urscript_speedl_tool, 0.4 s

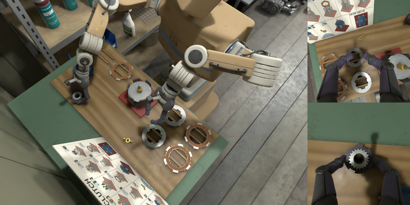R -350 938 486, -31 89 -34, -74 0 67, 57, tips 0 -37 146, 0 37 147. L 4 780 319, -42 87 -27, -53 1 85, 22, tips 0 20 146, 0 -19 147. Base. Camera 970, 2 90 44, 100 -2 0

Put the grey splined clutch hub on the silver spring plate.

speedl(in_tool([0.016, -0.015, -0.066, 0.03, -0.01, -0.06]), a=5) # right
rq_move(173) # right
set_thumb([0.000, 0.037, -0.014]) # right
set_index([0.000, -0.048, -0.024]) # right
speedl(in_tool([0.001, 0.000, 0.001, 0.00, 0.00, 0.00]), a=5) # left
rq_move(210) # left
set_thumb([0.000, 0.000, 0.000]) # left
set_index([0.000, 0.000, 0.000]) # left
set_base([0.000, 0.000, 0.000])
